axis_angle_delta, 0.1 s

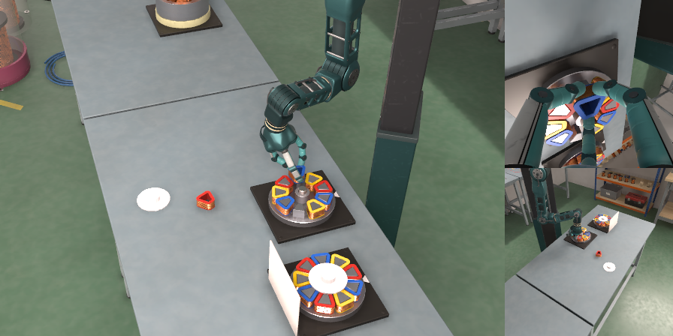R 139 174 77, -44 -6 -90, -89 16 42, 36, tips 0 -14 153, 13 7 152, -43 25 154. Base. Camera -81 1564 1296, 18 -73 -66, -97 -24 0

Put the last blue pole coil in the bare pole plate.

position: 0.0 0.0 -0.9; rotation: 0.93 -0.32 -0.18 0.1; gripper: 2.1; thumb: 0.0 0.3 -0.1; index: -0.4 -0.2 -0.2; middle: 1.8 -1.1 -0.3
base: 0.0 0.0 0.0
